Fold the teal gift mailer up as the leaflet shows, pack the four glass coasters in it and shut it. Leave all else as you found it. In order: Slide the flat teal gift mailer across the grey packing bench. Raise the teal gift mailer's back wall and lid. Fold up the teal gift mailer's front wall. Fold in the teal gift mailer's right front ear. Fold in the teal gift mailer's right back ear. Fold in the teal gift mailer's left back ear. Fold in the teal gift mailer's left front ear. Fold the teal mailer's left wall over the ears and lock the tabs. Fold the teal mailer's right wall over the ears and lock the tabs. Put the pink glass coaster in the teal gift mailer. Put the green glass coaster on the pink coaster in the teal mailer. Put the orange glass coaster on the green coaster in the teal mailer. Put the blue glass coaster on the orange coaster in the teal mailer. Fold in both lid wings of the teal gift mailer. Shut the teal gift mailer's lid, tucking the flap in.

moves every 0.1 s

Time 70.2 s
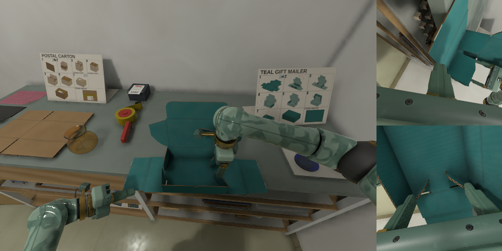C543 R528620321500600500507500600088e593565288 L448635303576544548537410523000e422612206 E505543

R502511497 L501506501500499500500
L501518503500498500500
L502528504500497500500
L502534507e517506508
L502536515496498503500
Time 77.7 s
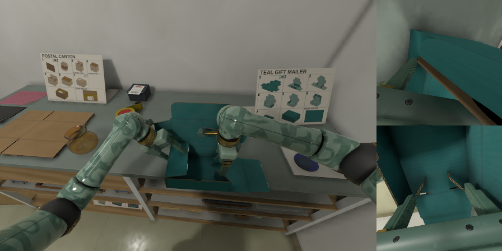C543 R531621323500600500505500600089e594566288 L487620332560580505580440494078e417604274 E505543

L503511500509494513494
L501510501508495513500
L501512500508496513492
L501513501509497513500
L501514500509497512490
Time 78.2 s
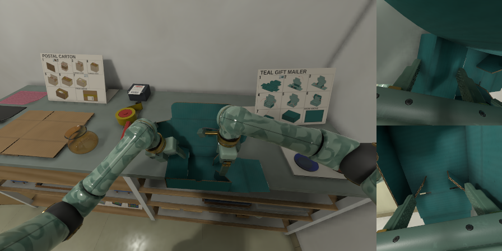C543 R531621323500600500505500600089e594566288 L486625333538589523592462494065e420606273 E505543

L499514501509497512500
R502512497 L499515500509498512490e508508491
R507509497 L497515501508499513489
R512504497 L497514500507499513490
R517495497 L496512501505499514500
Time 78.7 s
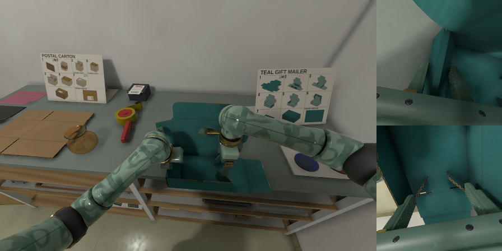C543 R533620322500600499505501600089e596565286 L485631332515591539599486493037e423608270 E505543

R517486498 L495509500503500514481
R510487499 L494504500502500510500
L494500500501500504491
L493499500500500500491
L494498501500500500495
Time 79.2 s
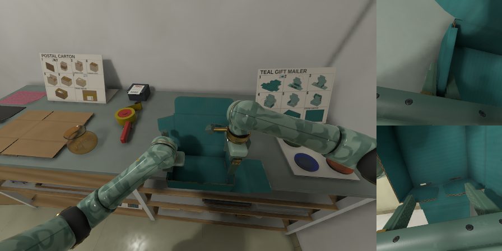C543 R537617322500600498505502600090e599562285 L481633332503591542600500493009e425608270 E505543

L497498500500500500495
L499498500500500500495
L500499499
hold
L501499499
hold
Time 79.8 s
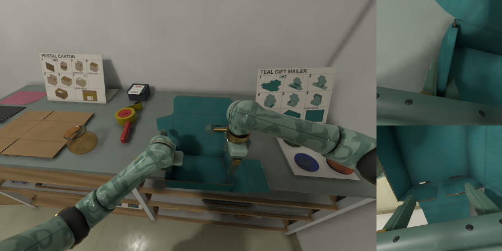C543 R537617322500600498505502600090e599562285 L480632332502591542600501493009e424608270 E505543

hold
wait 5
R500499498 L500499499
hold
hold
hold
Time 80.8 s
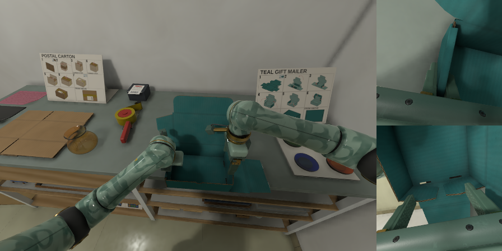C543 R537616321500600498505502600090e599562285 L481632332502591542600501493009e424608270 E505543

R507487500513502504497e519505485 L500503499500500499508
R514474503525504509500 L500507499
R518470510531505511497 L500508498500500500500
R517474521531505511500 L500510498
R515478534531505510497 L500513499
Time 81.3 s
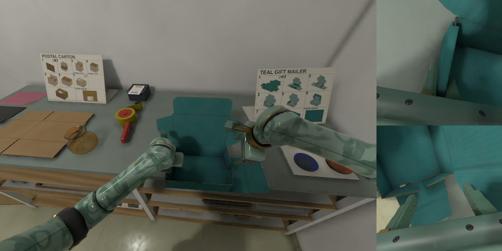C543 R544605328487590542515460590081e613565273 L481635332503590542600500493009e424609269 E505543

R514481543529505510500 L499513500
R510488543519503507497 L499512500
R505493540
R501495539503501500497
R501496532501501500500
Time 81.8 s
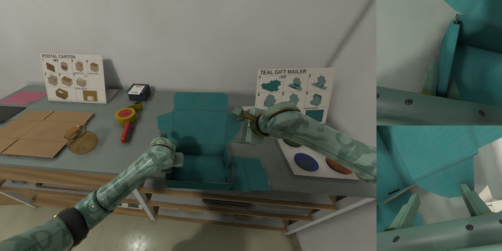C543 R548600348483577561522442579074e614569270 L481635332503591541600500494009e424609269 E505543

R504501502498505504497
R508506472494509509500 L500510500
R509509461490514515497
R508509466486518519500
R507509470484520521497
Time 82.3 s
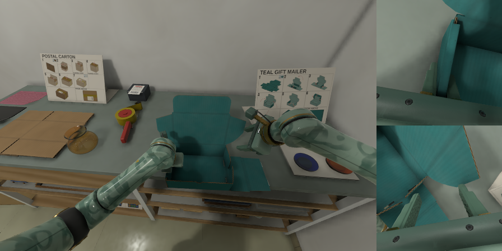C543 R551603335477581554551463577065e619569263 L481635332502591541600500494009e424609269 E505543

R509510471484520521500
R510510471484520522497
R511510472484520522500
R512510473485520521497
R513511474485520521500
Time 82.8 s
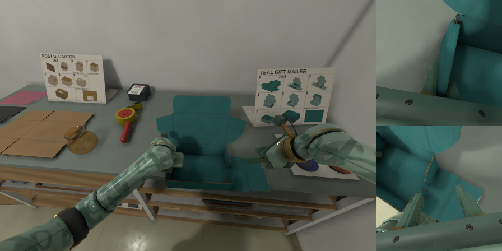C543 R557608320463582543583508556059e628566248 L481635332503591541600500494009e424609269 E505543

R513512476487518522497
R512514478489517522500
R510516479490516522497
R508518480490516522500
R507519481490516523497
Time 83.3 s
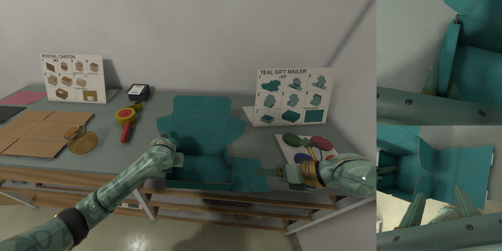C543 R563616309445572542583550523050e634559231 L481636332503591541600500494009e424609269 E505543

R505521481490516523500
R504522481490517523497
R502522482490517522500
R502523484491515520497
R501522487492514518500
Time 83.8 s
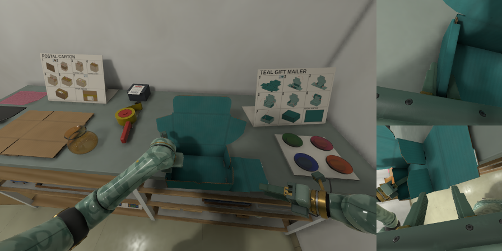C543 R564628299433555549559580491044e635556222 L481636332503591541600500494009e424609269 E505543

R499523487492514519497
R497526486491515521500e484543464
R498522487493513517497e482540463
R500512492496507508500e489521478
R500503499499502502497e497505494
